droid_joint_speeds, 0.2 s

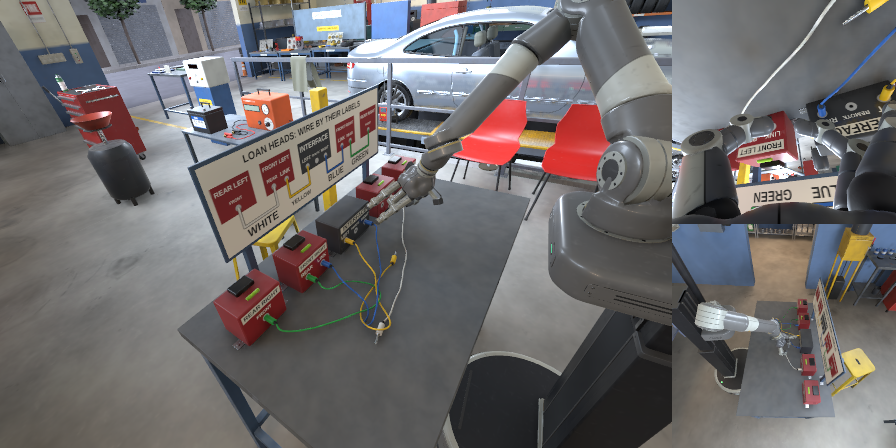R joints 69 49 57 130 -122 42 3, 558 -165 113, 43 -15 -89, 50 86 10, 24, tips 0 -25 158, 30 124 157, 0 23 160, -30 124 157. Torso joints 866. Base. Camera 286 685 679, 44 -69 -58, -87 -49 -8

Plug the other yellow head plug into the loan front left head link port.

[-0.05, 0.22, 0.34, 0.25, -0.13, 0.41, 1.03, 0.84, 0.000, 0.000, 0.000, 0.000, 0.000, 0.000, 0.000, 0.000, 0.000, 0.000, 0.000, 0.000, 0.005, 0.000, 0.000, 0.00]
